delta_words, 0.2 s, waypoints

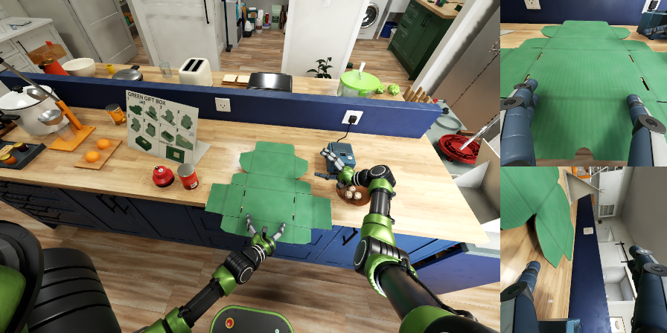R 314 687 587, -78 5 62, -4 -100 3, 126, tips 0 -75 145, 12 74 147, -12 74 147. L 63 789 362, 14 37 92, 98 7 -17, 126, tips 0 75 146, 12 -74 147, -12 -74 147. Base. Head 8 50. Camera 1711, 0 77 64, 100 0 0

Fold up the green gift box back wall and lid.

R left 2 down 2 away 1 tipaway 0t500499500i500500500m500500500 L down 4 tipaway 0t500501500m500500500 B500500500
